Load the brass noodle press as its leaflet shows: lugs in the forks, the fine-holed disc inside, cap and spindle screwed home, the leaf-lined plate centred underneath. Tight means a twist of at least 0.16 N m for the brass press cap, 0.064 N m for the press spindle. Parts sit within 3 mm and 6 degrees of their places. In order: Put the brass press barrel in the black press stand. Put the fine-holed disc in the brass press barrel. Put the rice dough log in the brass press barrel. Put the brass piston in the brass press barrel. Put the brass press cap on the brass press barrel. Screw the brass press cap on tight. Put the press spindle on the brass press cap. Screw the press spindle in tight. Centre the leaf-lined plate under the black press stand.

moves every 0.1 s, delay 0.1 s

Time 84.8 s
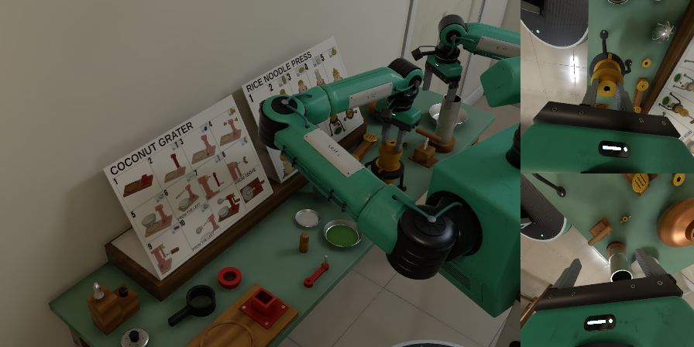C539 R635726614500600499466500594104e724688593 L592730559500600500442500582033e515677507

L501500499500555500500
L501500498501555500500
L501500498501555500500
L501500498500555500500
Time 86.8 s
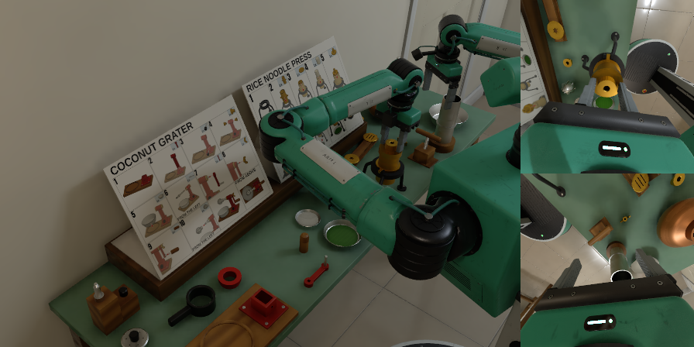C539 R635726614500600500466500594104e724688593 L592730559500600500569500427041e515687509

hold
L499499499501487500500
L499499498501465500500e498495498
L500499498500450499500
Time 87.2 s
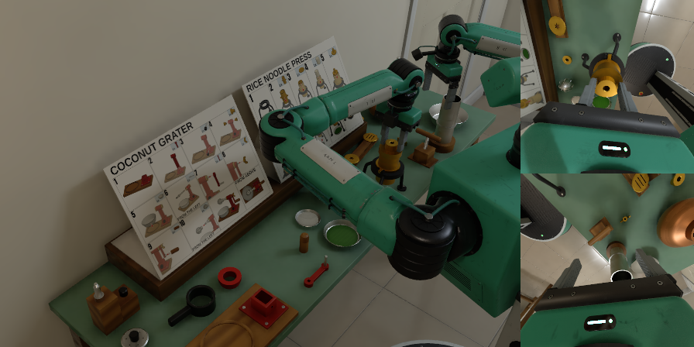C539 R635726614500600499466500594104e724688593 L592730559500600500584501446041e515686509

L500499499500445499500
L500500499500445499500
L500499499500444499500
L500499498500445499500
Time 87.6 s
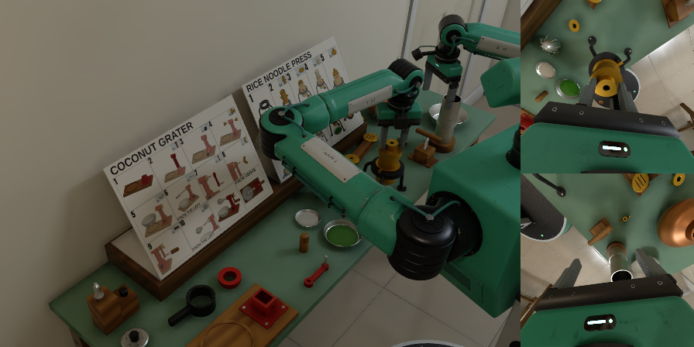C539 R635726614500600499466500594104e724688593 L592730559500600500597500526041e515684508

L500499498500445500500e500491499
L499499499500444500500
L500499499500445499500
L500499499500445499500
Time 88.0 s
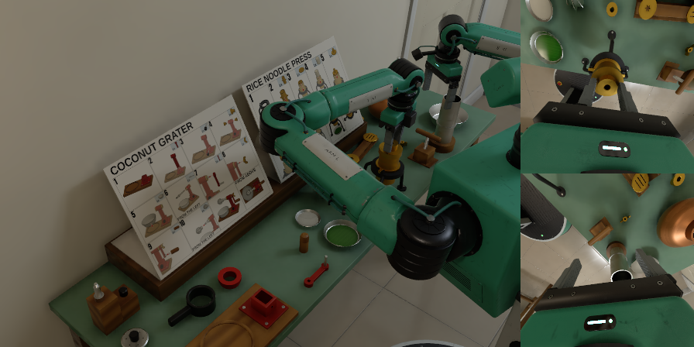C539 R635726614500600500466500594104e724688593 L592730559500600500546500589041e515681508

L499499499500445499500
L499499498500444500500
L500499498500444500500
L500499499501444500500
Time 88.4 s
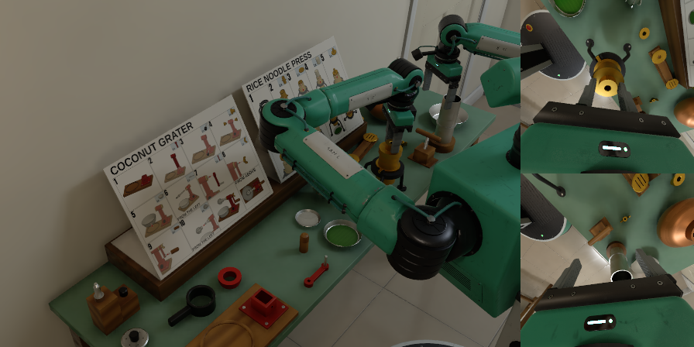C539 R635726614500600499466500594104e724688593 L592730559500600499466500594041e515678508

L500499499501444499500
L500499498501445499500e500490498
L499499498500445499500
L500499499500445499500
